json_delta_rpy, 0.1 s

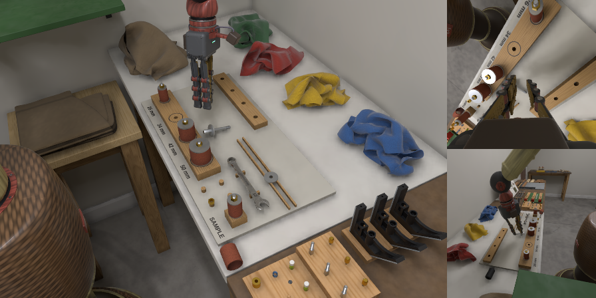R 588 107 94, -15 -17 -97, 73 64 -22, 24. Base. Camera 310 -681 705, 27 67 -69, 90 -43 -7

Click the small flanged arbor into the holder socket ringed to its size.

{"arm": {"position": {"x": 3.9, "y": -6.8, "z": -1.9}, "rotation": {"roll": 1.4, "pitch": 2.4, "yaw": 9.0}}}
